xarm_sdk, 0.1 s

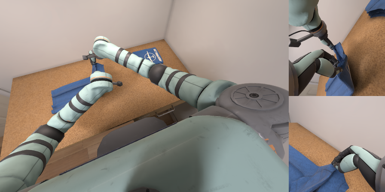R 607 91 928, -4 40 -92, 99 15 2, 0, tips 11 42 100, 18 43 104, 3 49 106. L 458 78 927, 16 24 -96, -98 -8 -19, 0, tips 14 -36 103, 18 -49 105, 5 -47 105. Base. Camera 93 -25 1397, 38 -19 -91, -38 -92 3
right.set_servo_cartesian([606.9, 91.0, 928.4, 178.7, -23.4, 99.4])
right.set_gripper_position(0)
right.move_thumb(11.2, 42.3, 100.2)
right.move_index(17.6, 42.9, 104.1)
right.move_middle(2.9, 49.1, 105.9)
left.set_servo_cartesian([458.5, 77.6, 926.8, -169.0, 12.7, -82.7])
left.set_gripper_position(0)
left.move_thumb(14.2, -35.8, 102.8)
left.move_index(17.9, -48.6, 105.4)
left.move_middle(4.5, -47.1, 104.9)
base.move(0.0, 0.0, 0.0)

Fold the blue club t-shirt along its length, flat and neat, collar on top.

right.set_servo_cartesian([606.6, 109.8, 947.4, 179.5, -18.5, 99.1])
right.move_thumb(14.5, 49.4, 97.2)
right.move_index(16.7, 34.9, 100.5)
right.move_middle(3.8, 42.0, 102.5)
left.set_servo_cartesian([456.9, 96.9, 944.9, -169.5, 7.8, -82.9])
left.move_thumb(18.0, -67.7, 82.5)
left.move_index(15.8, -22.7, 91.2)
left.move_middle(4.1, -36.0, 98.7)
base.move(0.0, 0.1, 0.0)
